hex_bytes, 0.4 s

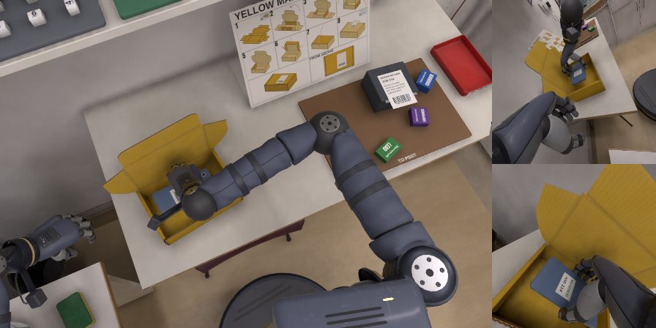R -161 992 294, 0 100 0, -50 0 86, 69, tips 16 5 125, 21 88 125, 4 88 126, -12 87 121, -28 85 109. L -378 917 145, 1 100 0, -67 1 -74, 31, tips 15 -24 124, 21 -70 126, 4 -69 125, -13 -70 122, -28 -72 109. Base. Camera 1945, 0 94 35, 100 0 0

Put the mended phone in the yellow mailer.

8297D8A7A8047FE7AA6F4800800800800800800800800800800800800800800800800800800800800800AD4800800800800800800800800800800800800800800800800800800
